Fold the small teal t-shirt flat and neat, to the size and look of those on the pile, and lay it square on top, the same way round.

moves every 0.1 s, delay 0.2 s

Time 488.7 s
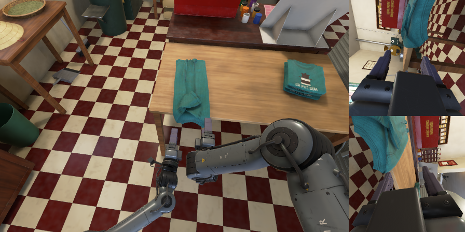C558 R537656341513520597503402520069e560566279 L502676337513504599499600496070e436650226 E508558

R502476509494500501500e504463496
R502482507495500500500e504471495
R501488505497500500500e506484497
R500495502e507494498
Re502497499 L500500499
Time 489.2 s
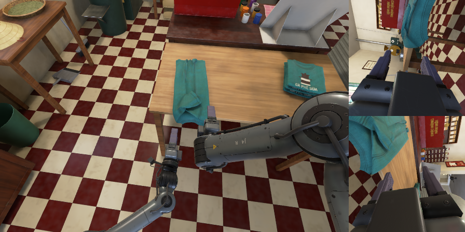C558 R538644345512530595504405530069e563550277 L502676337513504599499600496070e436650225 E508558

R500500500
R500500500500500500500
R500500500
Re519506499
Re537514498
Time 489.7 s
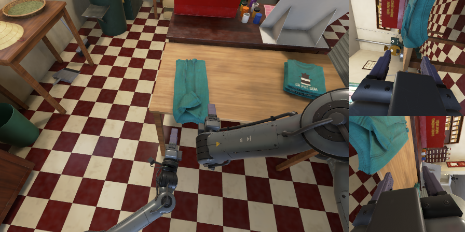C558 R538643345512531594504405530069e564549277 L502676337513504599499600496070e436650225 E508558

R501500500e541517495
Re535516494
Re531515492
Re528515492
Re525515492
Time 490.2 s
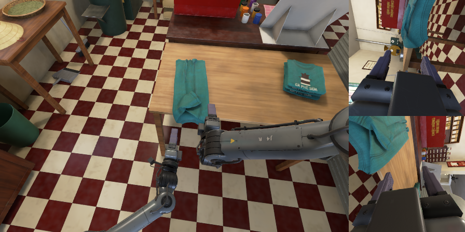C558 R538643345513531594504405530069e584558275 L502676337513504599499600496070e436650225 E508558

Re521514492
Re517513492
Re515514492
Re514514493
Re512516492
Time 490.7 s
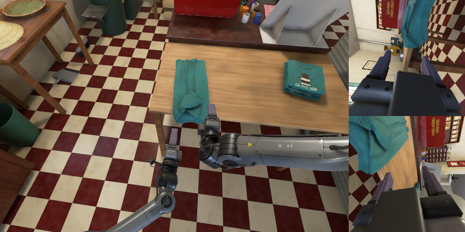C558 R538643345513531594504405530069e596568270 L502676337513504599499600496070e436650225 E508558

Re511518492
Re509519492
Re508521491
Re506521492
Re505524491
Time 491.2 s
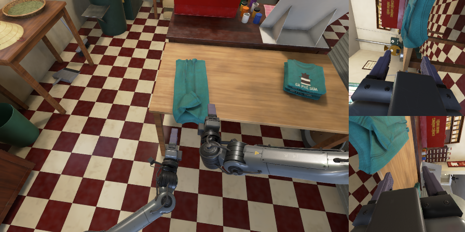C558 R538643345512531594504405531069e602579266 L502676337513504599499600496070e436650225 E508558

R500500500500500500500e505528489
Re504529488
Re501530488
Re499525490
hold
